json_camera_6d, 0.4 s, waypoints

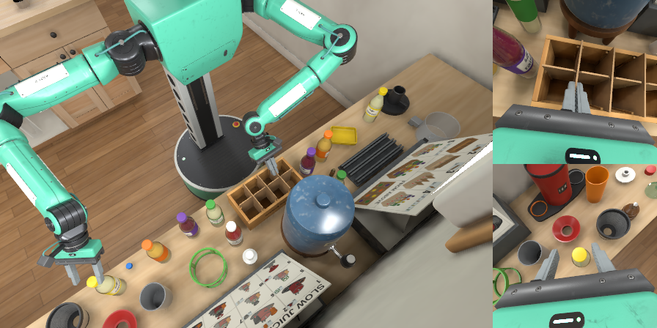R -448 327 804, 6 92 38, -100 5 3, 60. L 105 27 1065, 39 80 46, -81 54 -25, 2. Camera 1055, -5 -48 -88
{"right": {"position": [-0.448, 0.327, 0.804], "rotation": [-0.008, 0.377, -0.926, -0.998, 0.051, 0.030], "gripper": 0.060}, "left": {"position": [0.105, 0.027, 1.065], "rotation": [0.446, 0.277, -0.851, -0.806, 0.538, -0.247], "gripper": 0.002}}

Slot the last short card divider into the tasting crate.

{"right": {"position": [-0.452, 0.340, 0.821], "rotation": [-0.015, 0.379, -0.925, -0.998, 0.043, 0.034], "gripper": 0.046}, "left": {"position": [0.105, 0.028, 1.066], "rotation": [0.446, 0.277, -0.851, -0.806, 0.537, -0.248], "gripper": 0.022}}
